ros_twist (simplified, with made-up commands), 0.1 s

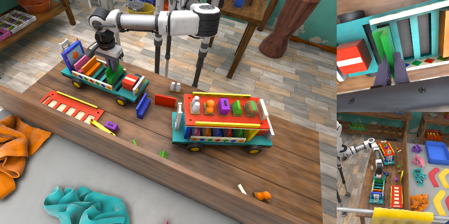R 646 -192 130, -1 0 -100, -9 -100 0, 8. Base. Camera 1186 201 721, -56 -12 -82, -30 95 6

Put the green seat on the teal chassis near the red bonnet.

twist: {linear: {x: 0.004, y: -0.009, z: -0.024}, angular: {x: 0.00, y: 0.00, z: 0.00}}
gripper: {position: 0.000}
cmd_vel: {linear: {x: 0.000, y: 0.000}, angular: {z: 0.00}}
